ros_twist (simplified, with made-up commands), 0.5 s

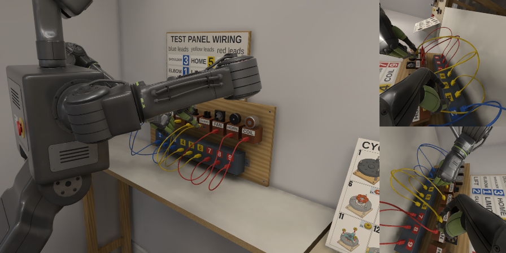R 497 47 221, 70 -12 -71, 16 99 0, 5, tips 15 32 124, 16 59 125, 7 45 64, -10 43 56, -21 42 52. L 487 205 139, 63 13 -76, -24 97 -3, 16, tips 15 -25 125, 15 -69 126, 6 -43 73, -10 -41 65, -22 -40 58. Base. Camera -156 -803 509, 57 77 -27, 80 -59 1

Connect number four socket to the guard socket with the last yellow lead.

right_twist: {linear: {x: 0.011, y: 0.010, z: -0.006}, angular: {x: 0.01, y: 0.01, z: 0.18}}
right_gripper: {position: 0.000}
right_thumb: {thumb_x: 0.000, thumb_y: 0.000, thumb_z: 0.000}
right_index: {index_x: 0.000, index_y: 0.000, index_z: 0.000}
right_middle: {middle_x: 0.000, middle_y: 0.000, middle_z: 0.000}
right_ring: {ring_x: 0.000, ring_y: 0.000, ring_z: 0.000}
right_little: {little_x: 0.000, little_y: 0.000, little_z: 0.000}
left_twist: {linear: {x: -0.039, y: -0.002, z: 0.112}, angular: {x: 0.04, y: -0.01, z: 0.69}}
left_gripper: {position: 0.016}
left_thumb: {thumb_x: 0.000, thumb_y: 0.000, thumb_z: 0.000}
left_index: {index_x: 0.000, index_y: 0.000, index_z: 0.000}
left_middle: {middle_x: 0.000, middle_y: 0.000, middle_z: 0.000}
left_ring: {ring_x: 0.000, ring_y: 0.000, ring_z: 0.000}
left_little: {little_x: 0.002, little_y: 0.002, little_z: 0.002}
cmd_vel: {linear: {x: 0.000, y: 0.000}, angular: {z: 0.000}}
